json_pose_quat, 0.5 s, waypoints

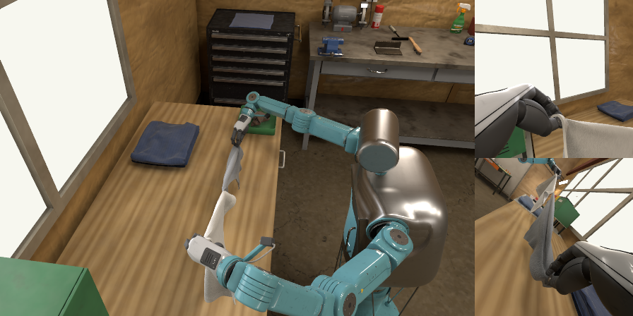R 642 -403 934, 14 29 -95, 40 86 33, 0, tips 16 43 123, 22 57 126, 4 56 125. L 602 431 1270, 23 -68 -69, -93 4 -36, 0, tips 17 -41 124, 22 -55 125, 5 -52 123. Base. Camera 447 947 1979, 11 -76 -64, -99 -15 1
{"right": {"position": [0.642, -0.403, 0.934], "rotation": [0.037, 0.214, 0.963, 0.161], "gripper": 0.000, "thumb": [0.016, 0.043, 0.123], "index": [0.022, 0.057, 0.126], "middle": [0.004, 0.056, 0.125]}, "left": {"position": [0.602, 0.431, 1.270], "rotation": [0.138, 0.588, -0.708, 0.366], "gripper": 0.000, "thumb": [0.017, -0.041, 0.124], "index": [0.022, -0.055, 0.125], "middle": [0.005, -0.052, 0.123]}, "base": [0.000, 0.000, 0.000]}

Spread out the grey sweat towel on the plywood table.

{"right": {"position": [0.641, -0.407, 0.932], "rotation": [0.038, 0.218, 0.964, 0.148], "thumb": [0.021, 0.077, 0.103], "index": [0.019, 0.032, 0.113], "middle": [0.005, 0.045, 0.118]}, "left": {"position": [0.601, 0.435, 1.271], "rotation": [0.134, 0.592, -0.705, 0.367], "thumb": [0.021, -0.077, 0.103], "index": [0.019, -0.030, 0.112], "middle": [0.005, -0.044, 0.118]}}
